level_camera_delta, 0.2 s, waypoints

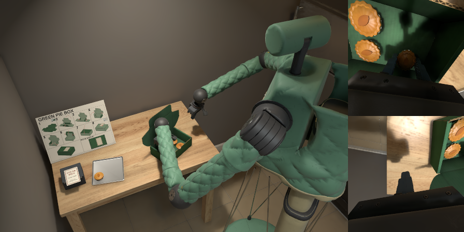R 83 1336 1502, -20 96 17, -66 0 -75, 0. L -112 1434 1317, 0 100 0, -66 0 -75, 45. Base. Camera 1466, -2 66 75, 100 3 0

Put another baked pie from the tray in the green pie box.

R500500500500500500501 L501507499500500500499 B500500500
